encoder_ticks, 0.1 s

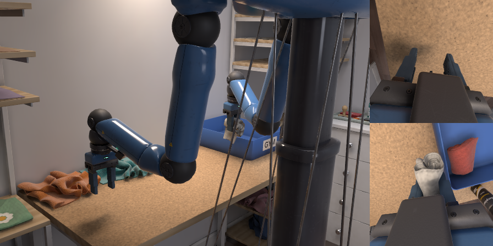R joints 29 15 103 -2 -111 -26, 471 -442 156, 8 -9 -99, -7 -99 8, 30. L joints 8 2 107 0 -110 -8, 439 267 92, 0 0 -100, 0 -100 0, 54. Torso joints 701. Base. Camera -563 879 615, 69 -68 -26, -70 -72 1
2378,2215,3219,2023,785,1752,30,2139,2072,3270,2045,802,1959,54,701,0,0,2048

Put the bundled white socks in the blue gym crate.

2430,2261,3152,2012,798,1685,28,2139,2072,3270,2045,802,1959,54,701,0,0,2048
